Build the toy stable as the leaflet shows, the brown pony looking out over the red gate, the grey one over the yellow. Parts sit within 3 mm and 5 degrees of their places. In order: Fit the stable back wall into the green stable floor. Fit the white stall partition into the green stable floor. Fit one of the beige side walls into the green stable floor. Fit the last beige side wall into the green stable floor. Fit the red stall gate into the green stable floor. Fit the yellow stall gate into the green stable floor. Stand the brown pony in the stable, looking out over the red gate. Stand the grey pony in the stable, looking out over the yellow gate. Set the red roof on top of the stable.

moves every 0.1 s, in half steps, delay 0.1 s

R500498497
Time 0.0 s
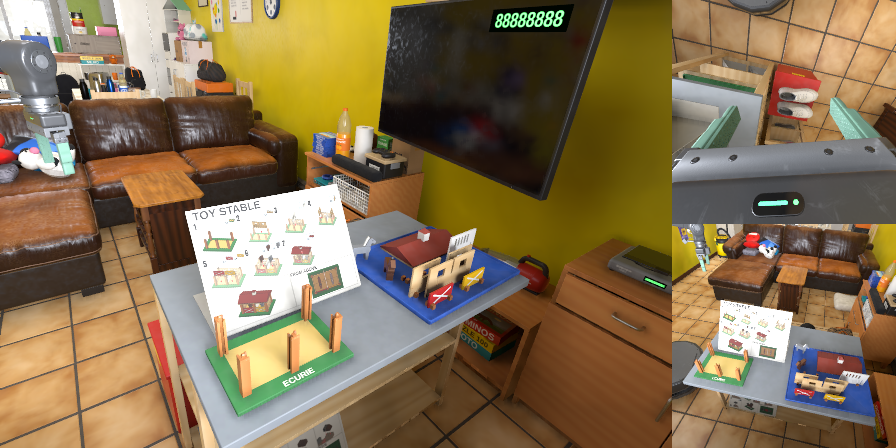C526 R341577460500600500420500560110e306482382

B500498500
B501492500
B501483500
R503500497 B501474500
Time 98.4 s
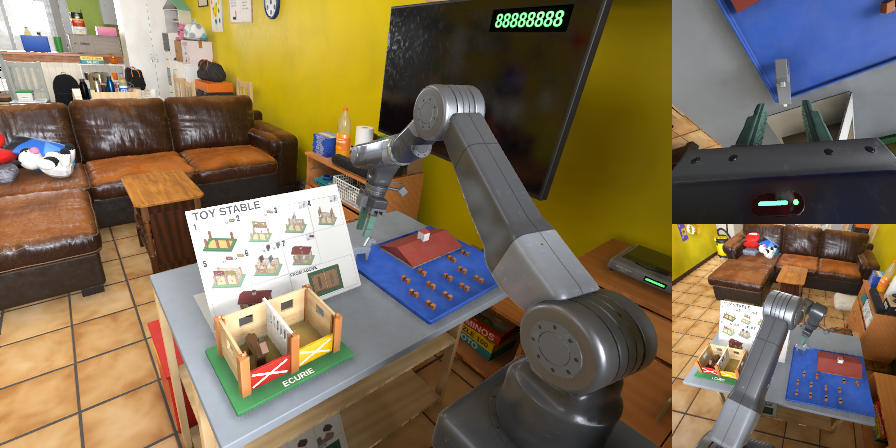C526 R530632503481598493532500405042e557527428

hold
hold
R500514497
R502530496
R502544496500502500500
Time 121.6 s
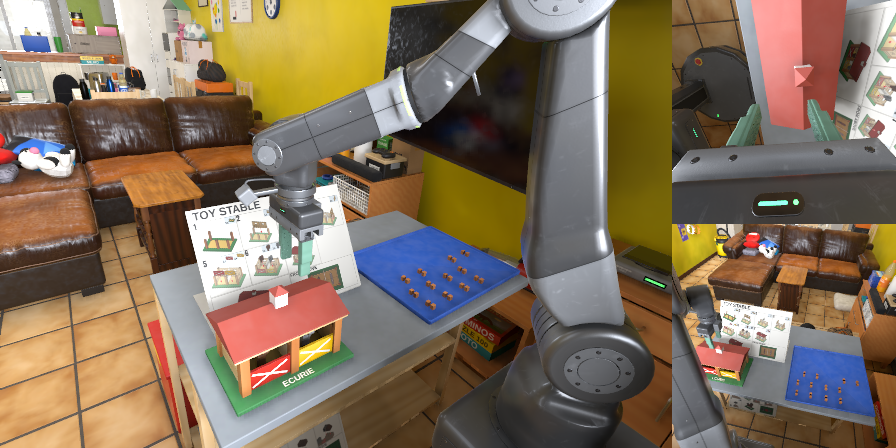C526 R490594394500600500441500581056e558484355

R560480466
R541488477
R522496489
hold
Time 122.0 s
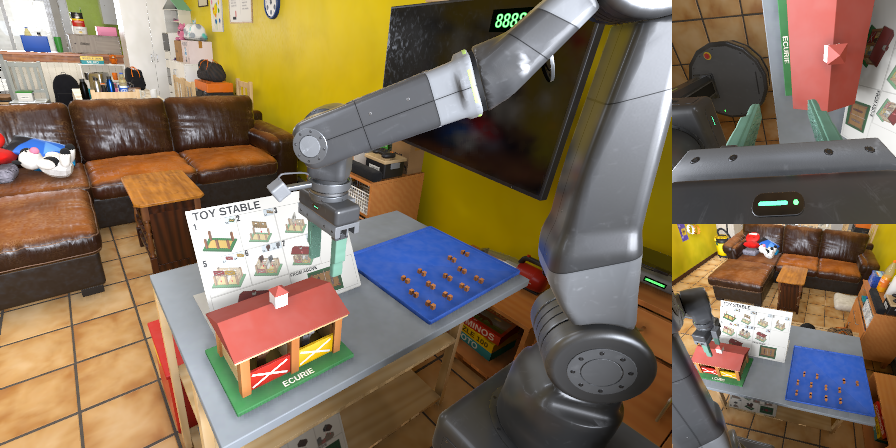C526 R503589386500600500441499581056e572480350

hold
hold
hold
hold
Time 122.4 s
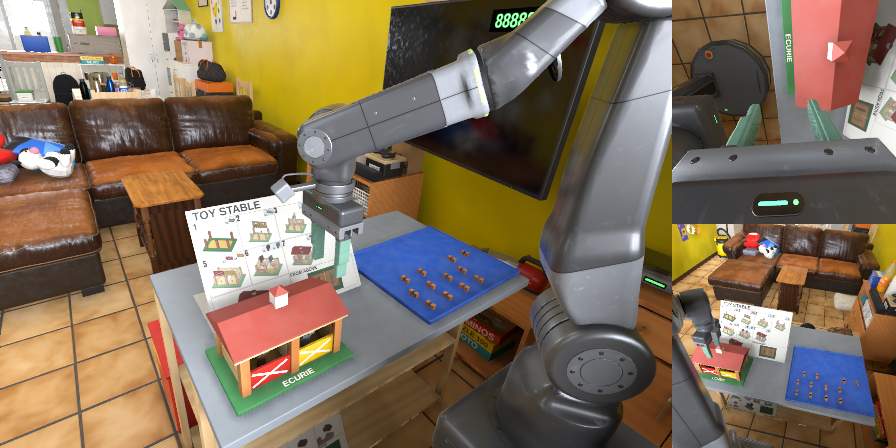C526 R504589386500600500441500581056e572480350

hold
R500500500
hold
hold
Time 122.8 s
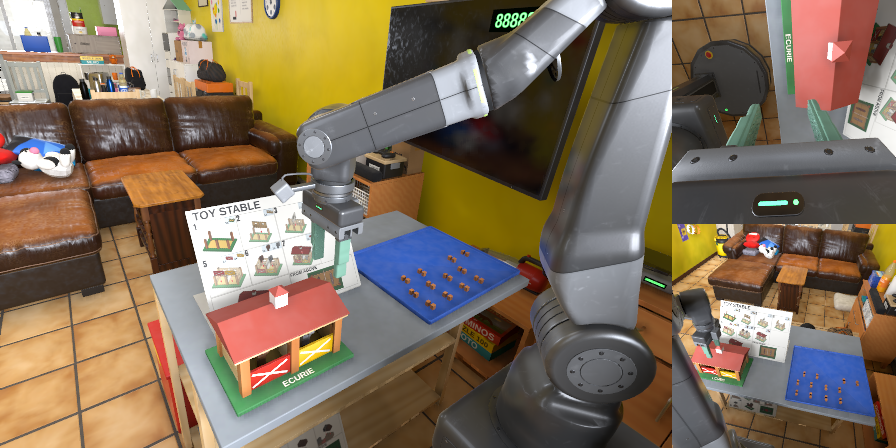C526 R504589386500600500441500581056e572480350

hold
hold
hold
hold
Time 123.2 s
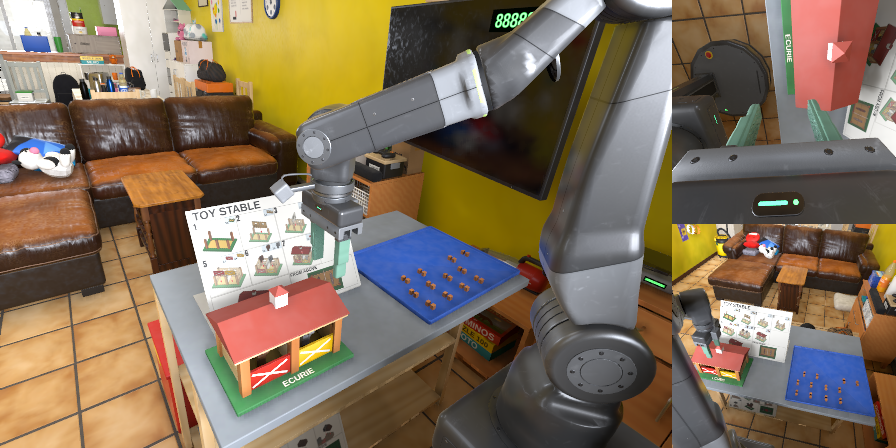C526 R504589386500600500441500581056e572480350

done
